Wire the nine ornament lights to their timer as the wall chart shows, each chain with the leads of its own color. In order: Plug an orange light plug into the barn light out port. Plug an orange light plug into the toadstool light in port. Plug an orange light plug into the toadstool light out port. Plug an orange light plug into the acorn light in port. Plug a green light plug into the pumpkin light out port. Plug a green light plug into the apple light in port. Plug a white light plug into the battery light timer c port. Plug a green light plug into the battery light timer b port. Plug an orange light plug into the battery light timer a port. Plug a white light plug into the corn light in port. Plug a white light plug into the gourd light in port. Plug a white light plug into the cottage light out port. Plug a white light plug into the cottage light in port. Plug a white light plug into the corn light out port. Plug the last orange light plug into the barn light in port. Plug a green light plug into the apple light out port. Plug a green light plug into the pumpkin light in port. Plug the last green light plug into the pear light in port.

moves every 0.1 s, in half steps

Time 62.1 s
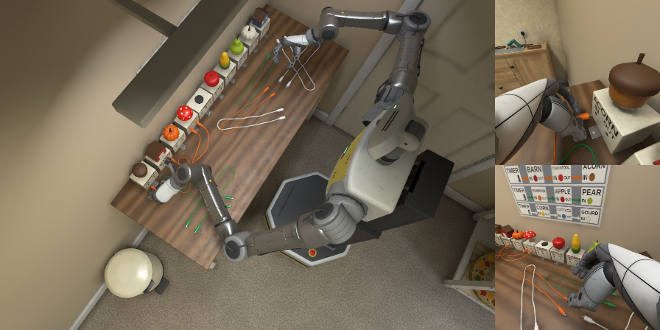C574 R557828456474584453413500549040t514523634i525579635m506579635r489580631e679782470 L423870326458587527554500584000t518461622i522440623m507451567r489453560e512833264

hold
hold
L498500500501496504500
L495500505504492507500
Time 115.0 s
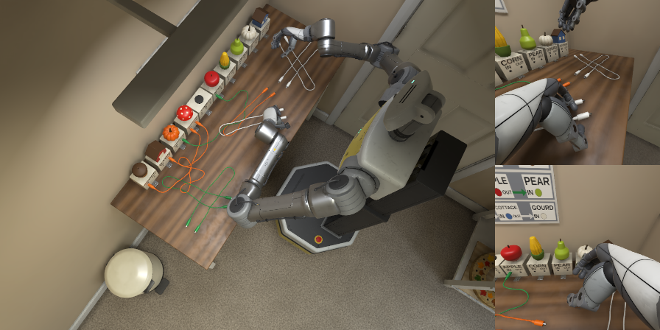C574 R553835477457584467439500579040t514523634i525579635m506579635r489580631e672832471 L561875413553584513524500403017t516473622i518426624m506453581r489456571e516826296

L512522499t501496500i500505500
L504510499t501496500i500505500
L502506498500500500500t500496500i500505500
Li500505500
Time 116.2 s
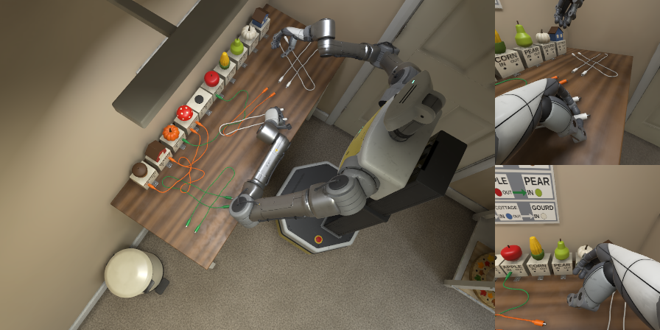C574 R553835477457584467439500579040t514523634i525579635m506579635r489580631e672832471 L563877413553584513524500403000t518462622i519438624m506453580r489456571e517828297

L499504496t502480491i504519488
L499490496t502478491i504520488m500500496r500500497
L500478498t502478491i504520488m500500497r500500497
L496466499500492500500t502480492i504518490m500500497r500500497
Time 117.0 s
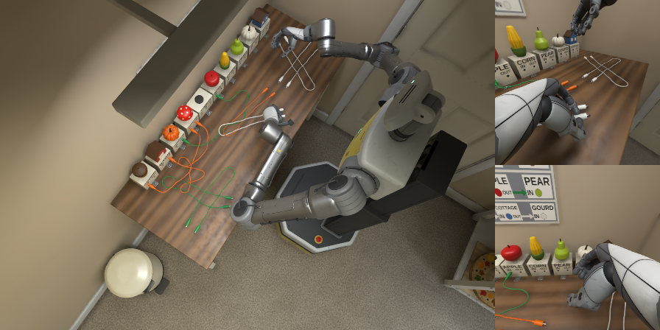C574 R554835477457584467439500579040t514523634i525579635m506579635r489580631e672832471 L559869413551584520541497409000t518460622i519439623m507453572r489455563e520831293

L459478499494460499500t501484493i503516491m500500497e515518495
L457484499494460499500t502482492i504518490m500499497r500499498
L455486500495460497500t502480490i502519488
L455490500495460497500t503478489i501519488m500499499r500499499
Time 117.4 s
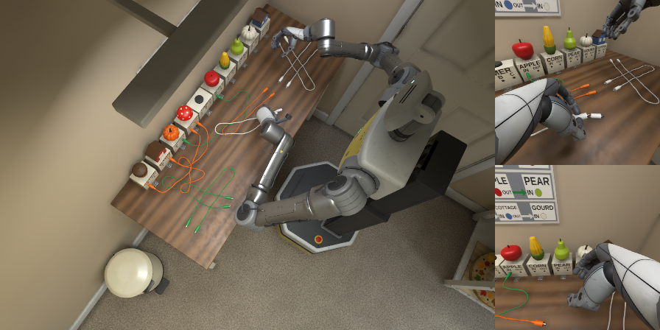C574 R553835477457584467439500579040t514523634i525579635m506579635r489580631e672832471 L549865413545584531565493424000t518460622i519440623m507452568r489454560e523835292

L455490500495460497500t502478489
L455492500495460497500t502478490
L455494502495460497500t502478490
L453496502495460497500t502478490
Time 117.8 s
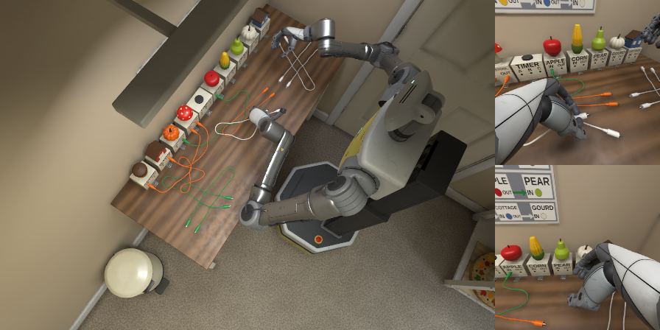C574 R553835477457584467439500579040t514523634i525579635m506579635r489580631e672832471 L539863414537584540584488446000t518460622i519440623m507452568r489454560e527839294

L453498502495460497500t502478490e513514524
L455500502497460497500t502478490e511512524
L453498502497460497500t502478490
L455500502497460497500t502478490
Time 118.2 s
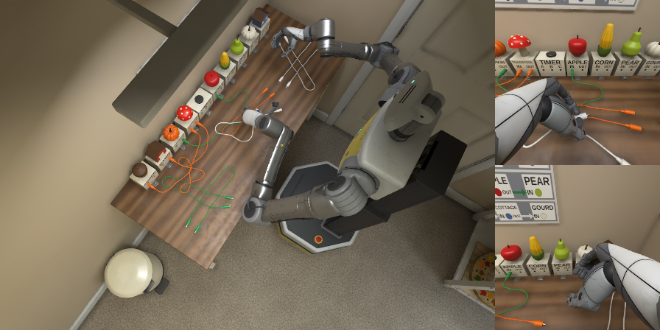C574 R553835477457584467439500579040t514523634i525579635m506579635r489580631e672832471 L530863415529584546594484469000t518460622i519440623m507452568r489454560e530842298

L456500504497460495500t502478490
L456502504499458494500t502478490
L454502504499460496500t502478490
L456502504499460496500t502478490e511504539
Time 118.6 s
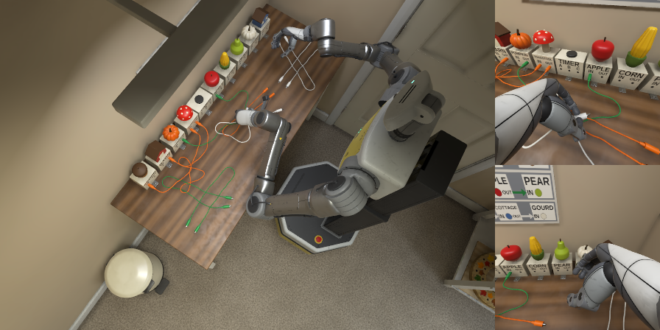C574 R553835477457584467439500579040t514523634i525579635m506579635r489580631e672832471 L519864416517583553598479501000t518460622i519440623m507452568r489454560e534845305

L454502506499460496500t502478490
L456504506499460496500t502478490
L456504506501460494500t502478490i504519489
L456504506501460494500t502478490
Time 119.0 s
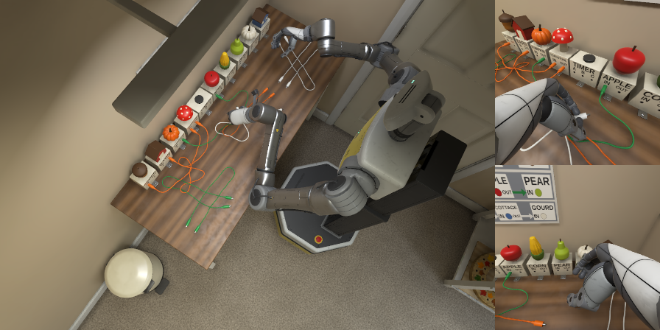C574 R553835477457584467439500579040t514523634i525579635m506579635r489580631e672832471 L508865417505583556592475529000t518460622i519440623m507452568r489454560e537846313

L457506507501460496500t502478490e508496547
L457506507501460496500t502478489e506492548
L457506509501460496500t502478489e509492549
L459508509501460496500t502478489e511490551
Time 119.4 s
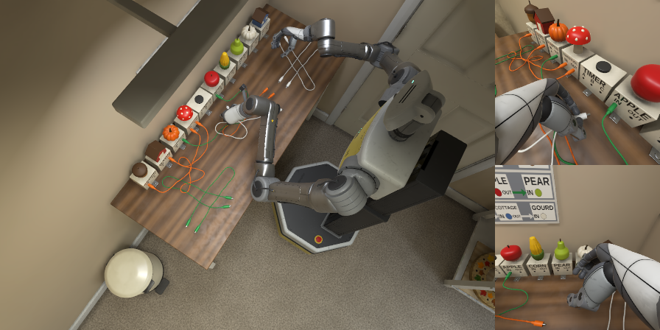C574 R553835477457584467439500579040t514523634i525579635m506579635r489580631e672832471 L499866419492582556579471554000t518460622i519440623m507452568r489454560e539845323

L459508511503460495500t502478490e510488553
L460510513503460497500t502478490e508486554
L462512514503462497500t502478489e508482556
L468510513503468497500t502478489e506482548
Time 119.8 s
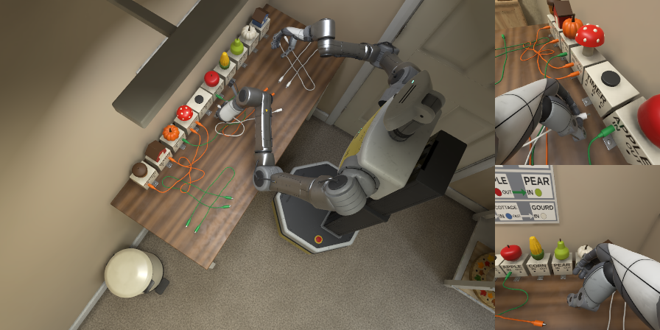C574 R553835477457584467439500580040t514523634i525579635m506579635r489580631e672832471 L489869422479582554560467573000t518460622i519440623m507452568r489454560e541843333

L476508511502476500500t502478489
L487504505502486500500t502478489
Lt502478489
L499498496500500500500t501483492i503514492m500499499
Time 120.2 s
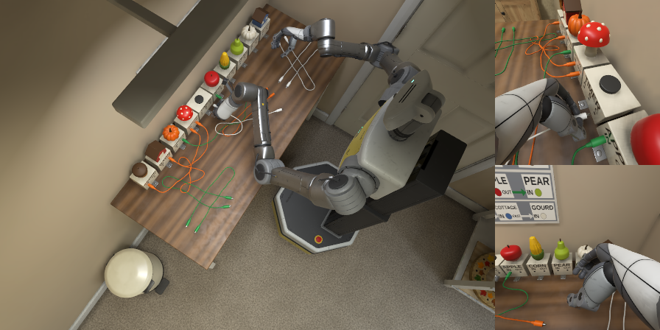C574 R553835477457584467439500579040t514523634i525579635m506579635r489580631e672832471 L486870424474581552551465579000t518460622i519440623m507452568r489454560e541841338

Lt501488495i502509496r500499499
Lt500491496i500507497
Lt501491496
Lt500491496r500500501
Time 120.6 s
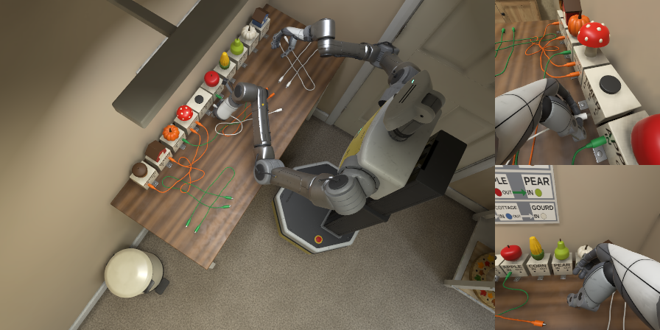C574 R553835477457584467439500579040t514523634i525579635m506579635r489580631e672832471 L485870424474581552551466579000t518460622i520439623m507451567r489453559e541841338

Lt500491496
L500498498500498502500t500491496
L498500502502494502500t500491496m500501501
L495500507502492502500t500491497
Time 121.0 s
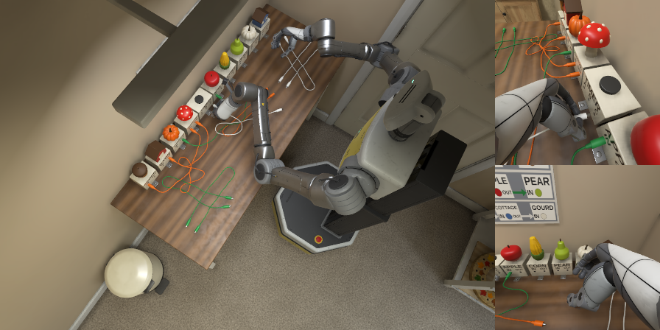C574 R553835477457584467439500579040t514523634i525579635m506579635r489580631e672832471 L485871424473581552550466580000t518461621i519439623m507451567r489453560e542840339

L493498506500494502500t500491497
L491498504t500491497
L493498504t500491496
L494498501t501490496i502509496
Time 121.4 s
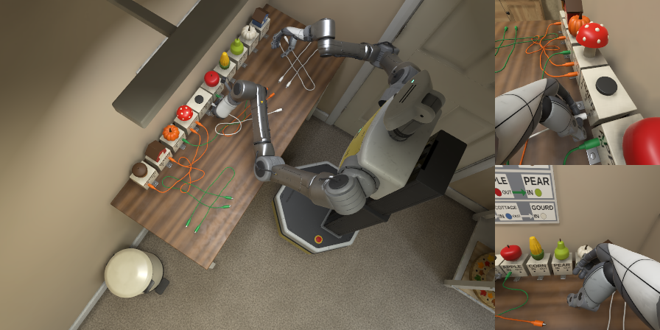C574 R554835477457584467439500579040t514523634i525579635m506579635r489580631e672832471 L483871426471581551548466581000t518461621i519439623m507452568r489453560e541839341

Lt501488496i502510495
Lt501486495i502513494
Lt501484493i502515492
Lt502482492i503517491
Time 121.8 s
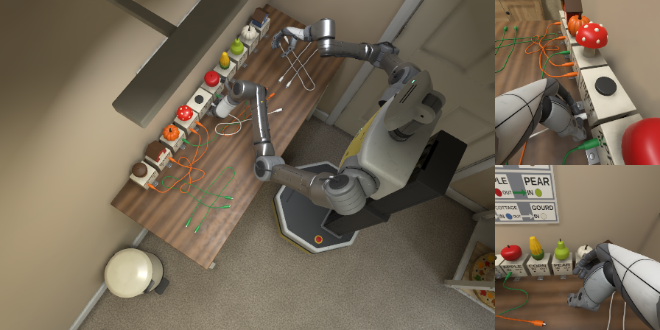C574 R554835477457584467439500579040t514523634i525579635m506579635r489580631e672832471 L483871426471581551548466581000t518460622i520439623m507452568r489453560e541839341

Lt502478490i503520488
L498498498t502477489i504520488
Lt502477489
L496498499t502477489
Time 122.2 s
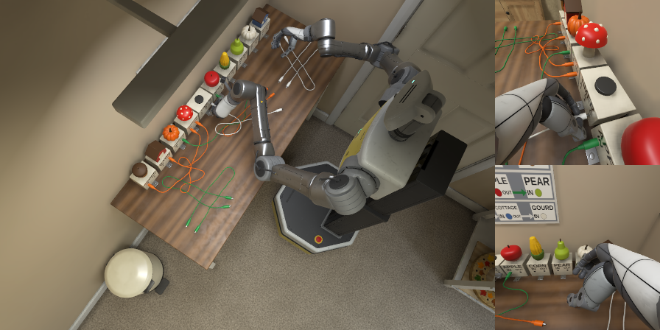C574 R554835477457584467439500579040t514523634i525579635m506579635r489580631e672832471 L483871426471581551548466581000t518460622i520440623m507452568r489453560e541839341

L496498501t502477489
L494498501t502477489
L494498501t502477489
L494498501t502477489
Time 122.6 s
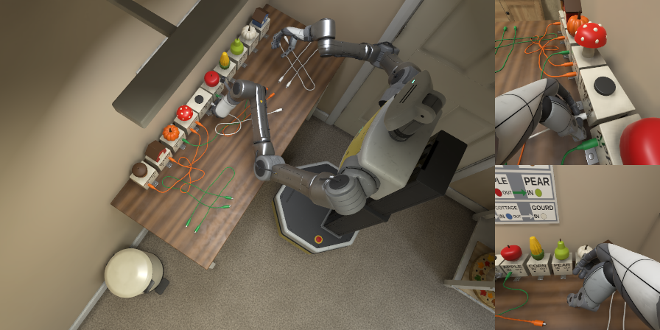C574 R554835477457584467439500579040t514523634i525579635m506579635r489580631e672832471 L483871426471581551548466581000t518460622i520440623m507452568r489453560e541838342

L492498502t502477489
L492498502t502477489
L490498502t502477489
Lt502477489
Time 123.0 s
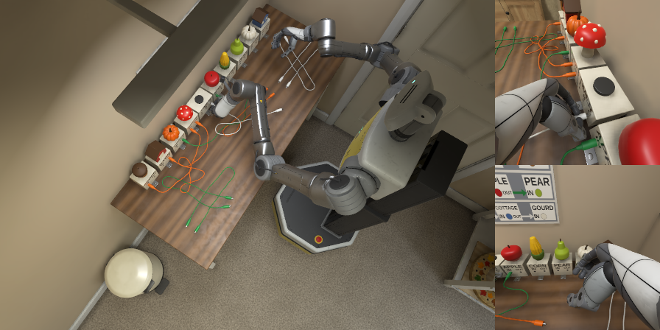C574 R554835477457584467439500579040t514523634i525579635m506579635r489580631e672832471 L482871427471581551548466581000t518460622i520440623m507452568r489453560e541838342

L491498504t502477489
L489498505t502477489
L489498505t502477489
Lt502477489
